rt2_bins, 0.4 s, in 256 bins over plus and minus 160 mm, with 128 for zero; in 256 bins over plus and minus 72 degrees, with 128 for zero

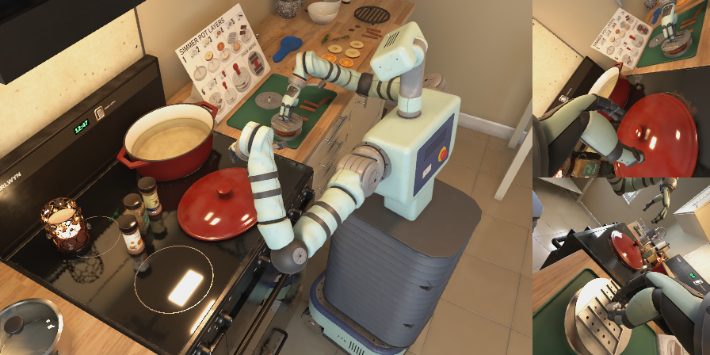R 473 33 975, 6 11 -99, -11 99 10, 11, tips 13 27 105, 20 50 105, 6 51 106. L 324 419 1105, 0 0 -100, -96 28 0, 62, tips 13 -2 104, 20 -77 106, 5 -76 105. Base. Camera -320 1067 1996, 46 -53 -71, -75 -66 1

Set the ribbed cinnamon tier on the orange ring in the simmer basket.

0 128 128 118 128 128 128 255 128 128 128 128 128 128 128 128 128 128 128 128 128 128 128 58 128 128 128 128 128 128 128 128 128 128 128 128
